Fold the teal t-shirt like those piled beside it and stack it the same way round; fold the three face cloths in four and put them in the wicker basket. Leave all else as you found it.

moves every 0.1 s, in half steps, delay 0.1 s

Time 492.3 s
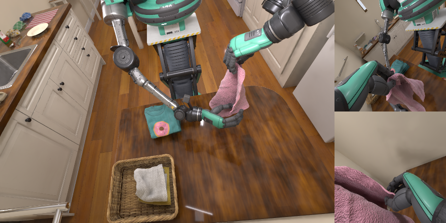C555 R542646339592500539539500408013t516535623i521562624m504564625r488565622l473567610e434609392 L538602352490599503596510472000t521456622i522441627m504448625r487452622l473450609e588590412

Rt499493502i500503501m500500501r499500500l500500499
Rm500501501r500497500l500497499
Rt500501500i500499500m500499500r500497500l500497500
Rt500500501i500499501m500498500r500499500l500499500
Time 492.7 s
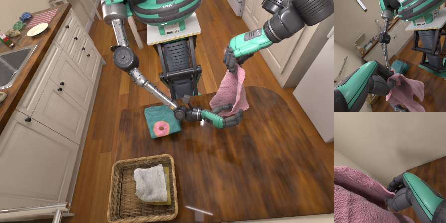C555 R542646339592500539539500408018t515530624i521564625m504564625r487563622l473565609e434609392 L538602352490599503596510472000t521456622i522441627m504448625r487452622l473450609e588590412

Rt501506499i500498500r500497500l500497500
Rt501512496i500494498m500496499r500498500
Rt500499500i501500500m500499500r500502500l500501500
Rt499496501r500499500l500499500
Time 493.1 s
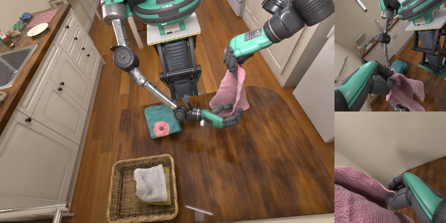C555 R542646339592500539539500408006t516539622i521559624m504561625r487559622l472561609e434609392 L538602352490599503596510472000t521456622i522441627m504448625r487452622l473450609e588590412

Rt500501500i500499500m500499500r500497500l500497500
R498500502t501514495i499492497m500496498
Rt502521492i499488496m500495498
Rt503525488i499486494m500493497
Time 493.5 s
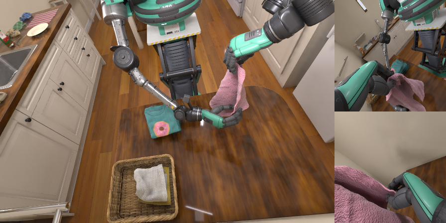C555 R542646339592500539539500408002t516541621i521557624m504559624r487557622l472559609e434609392 L538602352490599503596511472000t521456622i522441627m504448625r487452622l473450609e588590412

Rt503525487i499485494m500494498r500499500l500499500
Rt504525487i499484494m501494498
Rt504526486i500483493r500498500l500498500
Rt504526486i500482493m501494498r500498500l500498500
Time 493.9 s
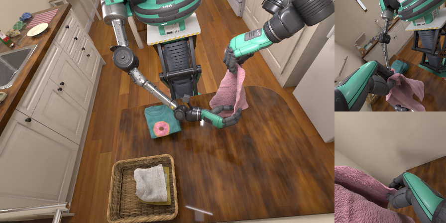C555 R542646339592500539539500408000t515543621i520558624m504556623r487556622l472558609e434609392 L538602352490599503596510472000t521456622i522441627m504448625r487452622l473450609e588590412

Rt504527485i500481492r500497500l500498500
Rm500493497l500498500
Rt504527485i499480492m500493497
Rm500492497
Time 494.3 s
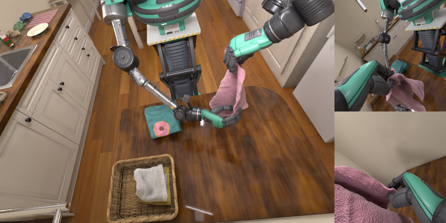C555 R542646339592500539539500408000t516545621i522557624m505556623r487553622l472555609e434609392 L538602352490599503596511472000t521456622i522441627m504448625r487452622l473450609e588590412

Rl500499500
Rt505527485r500499500
hold
hold
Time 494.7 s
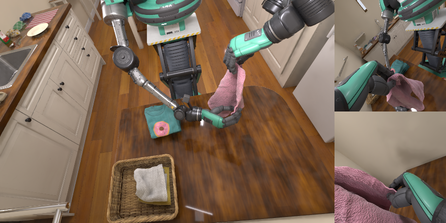C555 R542646339592500539539500408000t514544621i518557625m504555623r487552622l472554609e434609392 L538602352490599503596511472000t521456622i522441627m504448625r487452622l473450609e588590412

Rl500499500
Ri501480491
hold
Rt505528485
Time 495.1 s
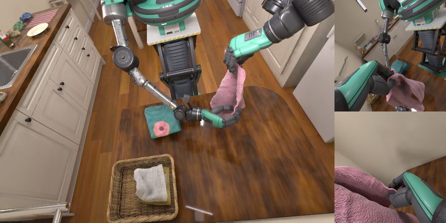C555 R542646339592500539539500408000t516545621i524556625m504555624r487552622l472553609e434609392 L538602352490599503596511472000t521456622i522441627m504448625r487452622l473450609e588590412

Ri493483493m500491497r500499500
R500498502i491485493
Rt503526485l500499500
Rt505527485i494482492m501490496r500498500
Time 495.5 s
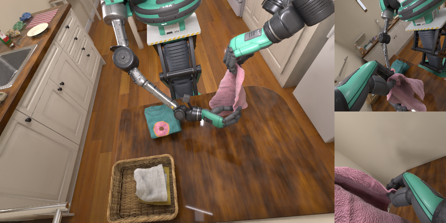C555 R542646339592500539539500408000t514547621i524554625m503555624r487551622l472553609e434609392 L538602352490599503596511472000t521456622i522441627m504448625r487452622l473450609e588590412

Ri497481491
Rl501499500
Rt505527484
hold
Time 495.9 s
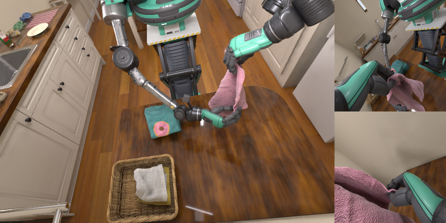C555 R542646339592500539539500408000t515547621i524555625m504555625r487549622l472552609e434609392 L538602352490599503596511472000t521456622i522441627m504448625r487452622l473450609e588590412

Rl500499500
hold
hold
hold
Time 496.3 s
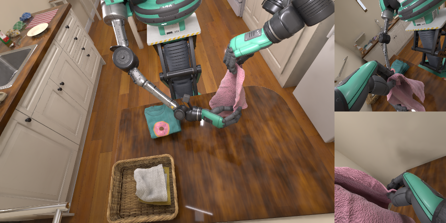C555 R542646339592500539539500408000t515547621i524555625m504555625r487549622l472551609e434609392 L538602352490599503596511472000t521456622i522441627m504448625r487452622l473450609e588590412

hold
hold
hold
hold
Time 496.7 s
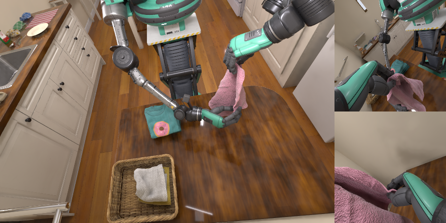C555 R542646339592500539539500408000t515547621i524555625m504555625r487549622l472551609e434609392 L538602352490599503596511472000t521456622i522441627m504448625r487452622l473450609e588590412

hold
hold
hold
hold
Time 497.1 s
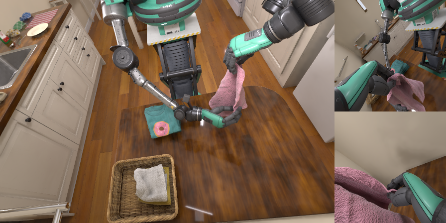C555 R542646339592500539539500408000t515547621i524555625m504555625r487549622l472551609e434609392 L538602352490599503596511472000t521456622i522441627m504448625r487452622l473450609e588590412

hold
hold
hold
hold
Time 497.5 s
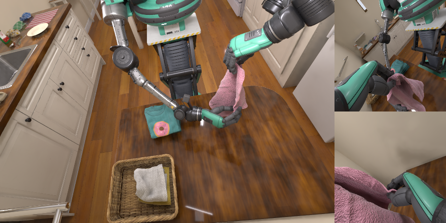C555 R542646339592500539539500408000t515547621i524555625m504555625r487549622l472551609e434609392 L538602352490599503596511472000t521456622i522441627m504448625r487452622l473450609e588590412

hold
hold
hold
hold
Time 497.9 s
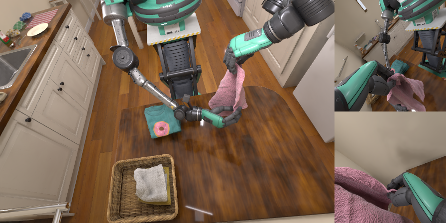C555 R542646339592500539539500408000t515547621i524555625m504555625r487549622l472551609e434609392 L538602352490599503596511472000t521456622i522441627m504448625r487452622l473450609e588590412

hold
hold
hold
hold
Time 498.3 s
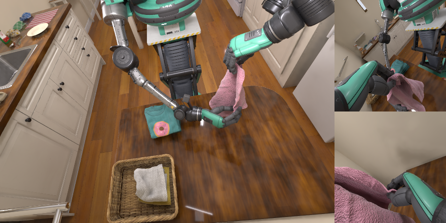C555 R542646339592500539539500408000t515547621i524555625m504555625r487549622l472551609e434609392 L538602352490599503596511472000t521456622i522441627m504448625r487452622l473450609e588590412

hold
hold
hold
hold
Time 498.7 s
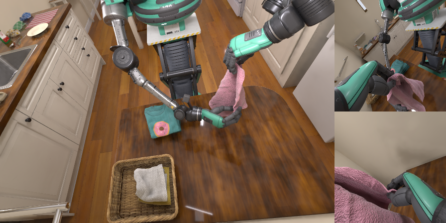C555 R542646339592500539539500408000t515547621i524555625m504555625r487549622l472551609e434609392 L538602352490599503596511472000t521456622i522441627m504448625r487452622l473450609e588590412

hold
hold
hold
hold
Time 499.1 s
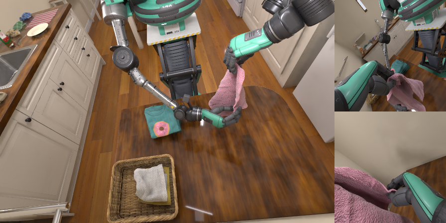C555 R542646339592500539539500408000t515547621i524555625m504555625r487549622l472551609e434609392 L538602352490599503596511472000t521456622i522441627m504448625r487452622l473450609e588590412

hold
hold
hold
hold
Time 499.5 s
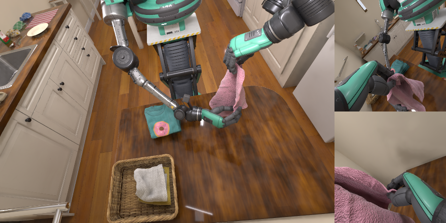C555 R542646339592500539539500408000t515547621i524555625m504555625r487549622l472551609e434609392 L538602352490599503596511472000t521456622i522441627m504448625r487452622l473450609e588590412

hold
hold
hold
R494498499498502502500
R488498500497502507500 L502500502
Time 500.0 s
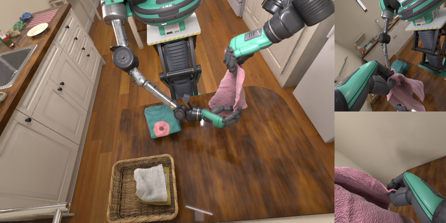C555 R542646339592500539539500408000t515547621i524555625m504555625r487549622l472551609e434609392 L538602352490599503596511472000t521456622i522441627m504448625r487452622l473450609e588590412

R482496501495504507500 L502500502
R482496501495504507500 L504500501
R480496500494506509500 L504500501
R480494500494506511500 L504500501
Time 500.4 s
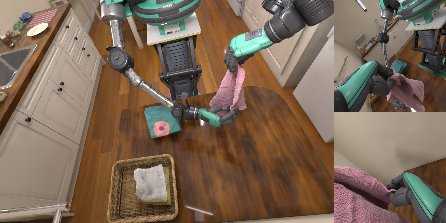C555 R539646339593505537537499407000t515547621i524555625m504555625r487549622l472551609e427608392 L539602352490599503596511472000t521456622i522441627m504448625r487452622l473450609e589590412

R478492500494506511500 L504502501
R476488503492506512500 L506502501e509490506
R474488503490508514500 L506502501e512486508
R474488503490508514500 L508502500e509488506
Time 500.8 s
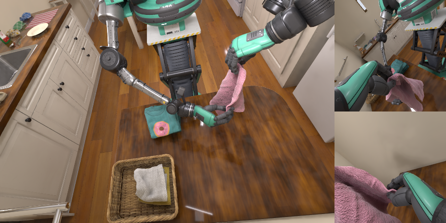C555 R534645339594515532533497406000t515547621i524555625m504555625r487549622l472551609e418607392 L540602352490599503596511472000t521456622i522441627m504448625r487452622l473450609e589589413

R476486503490508514500 L506504501
R476486503489508516500 L508506500
R476484503489510518500 L508506500
R476482503489510518500 L510506500
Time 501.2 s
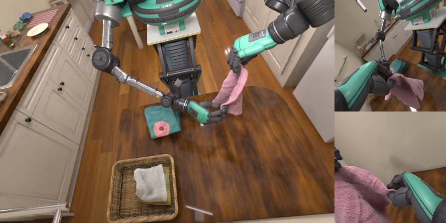C555 R529642339593528524527494404000t515548621i524555625m504555625r487549622l472551609e410606393 L541603352490599503596511472000t521456622i522441627m504448625r487452622l473450609e591588414

R476480503487508519500 L511506502
R478478502488508521500 L511506502
R478478504488508521500 L511508502
R481476506486508521500 L511508502
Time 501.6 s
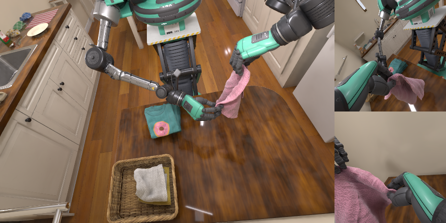C555 R524639339589543515522489403000t515548621i524555625m504555625r487549622l472551609e403605395 L544605353490599503596511472000t521456622i522441627m504448625r487452622l473450609e592588415

R478472504486508523500 L513510502
R479468506486508523500 L513510502
R479466506486508523500 L513514502
R481462506484508523500 L515514503
